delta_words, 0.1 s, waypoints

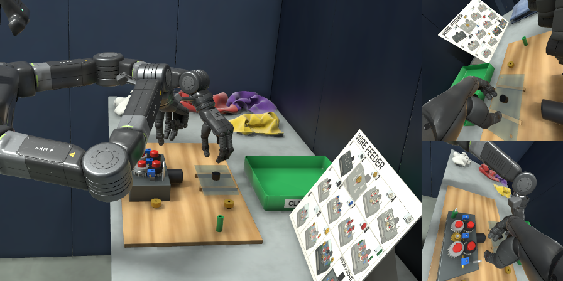R -79 584 1439, -1 100 0, 41 0 91, 28, tips 15 25 124, 23 68 126, 7 69 125, -10 40 66, -22 39 60. L 60 669 1538, 0 100 0, -79 0 62, 34, tips 15 -23 125, 24 -71 125, 6 -71 125, -10 -40 66, -21 -39 59. Base. Camera 762, 3 38 93, 100 -8 0

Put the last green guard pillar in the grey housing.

R right 36 down 1 near 43 cw 1 close 1t500500500i500500500m500499500l500501499 L right 11 down 16 near 21 cw 3 open 1t499499499i500500500m500501500r500500499l500500500 B500500500
